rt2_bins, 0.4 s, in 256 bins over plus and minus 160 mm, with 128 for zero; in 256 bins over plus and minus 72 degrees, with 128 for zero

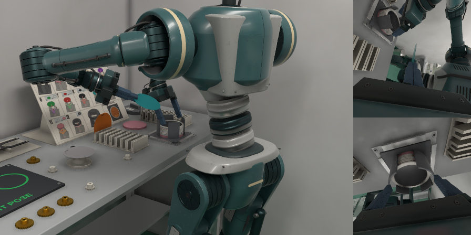R 390 -103 76, -43 -16 -89, 35 -94 0, 110. L 360 89 190, -49 -79 -36, -42 -15 90, 0. Base. Camera -782 848 533, 74 -61 -29, -63 -77 4

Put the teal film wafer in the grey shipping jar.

0 129 128 180 136 107 127 0 129 126 127 127 131 128 255 128 128 128
